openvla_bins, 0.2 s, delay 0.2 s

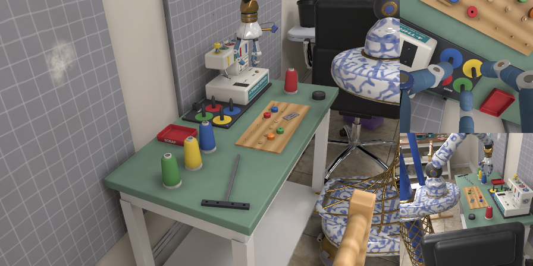R 189 -273 1417, 9 87 49, -55 45 -70, 38, tips 0 -27 146, 23 14 147, -24 14 147. Base. Camera 1470, -10 -86 -50

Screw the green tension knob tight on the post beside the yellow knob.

141 149 118 122 75 98 69 128 128 128 128 128 128 128 128 128 128 128 128
